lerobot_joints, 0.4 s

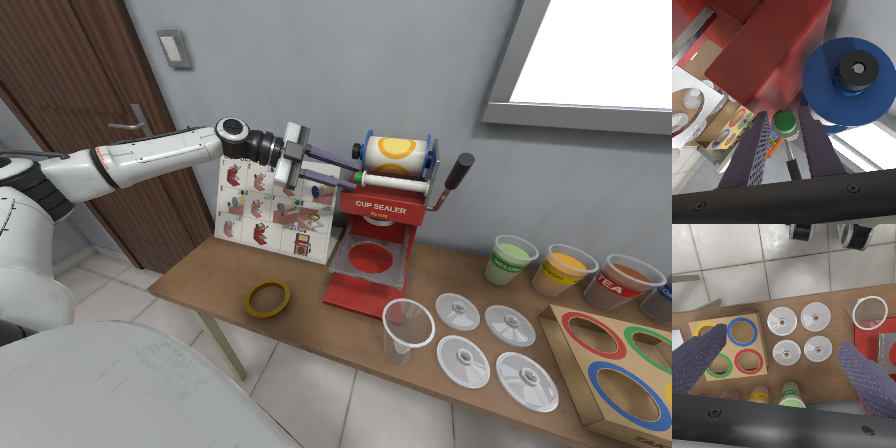R joints 155 26 -125 81 -36 102 -138, 404 -174 436, 0 0 -100, 0 100 0, 128. L joints 100 82 -97 98 146 -41 -109, 557 289 296, 58 -73 -35, 68 20 71, 34. Torso joints 298. Base. Head 34 37. Camera 142 49 521, 66 45 -60, 56 -83 0
{"right_j1.pos": 154.9, "right_j2.pos": 25.8, "right_j3.pos": -125.2, "right_j4.pos": 81.0, "right_j5.pos": -35.9, "right_j6.pos": 101.8, "right_j7.pos": -137.6, "right_grip.pos": 100, "left_j1.pos": 100.4, "left_j2.pos": 81.5, "left_j3.pos": -97.3, "left_j4.pos": 98.3, "left_j5.pos": 145.9, "left_j6.pos": -41.4, "left_j7.pos": -108.9, "left_grip.pos": 26, "t1.pos": 298.4, "forward.pos": 0.0, "left.pos": 0.0, "turn_left.pos": 0.0, "pan.pos": 34.3, "tilt.pos": 37.1}

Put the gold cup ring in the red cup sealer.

{"right_j1.pos": 154.9, "right_j2.pos": 25.8, "right_j3.pos": -125.2, "right_j4.pos": 81.0, "right_j5.pos": -35.9, "right_j6.pos": 101.8, "right_j7.pos": -137.6, "right_grip.pos": 100, "left_j1.pos": 103.3, "left_j2.pos": 85.3, "left_j3.pos": -95.9, "left_j4.pos": 99.6, "left_j5.pos": 140.1, "left_j6.pos": -46.9, "left_j7.pos": -101.4, "left_grip.pos": 26, "t1.pos": 298.4, "forward.pos": 0.1, "left.pos": -0.2, "turn_left.pos": 0.0, "pan.pos": 34.3, "tilt.pos": 37.1}
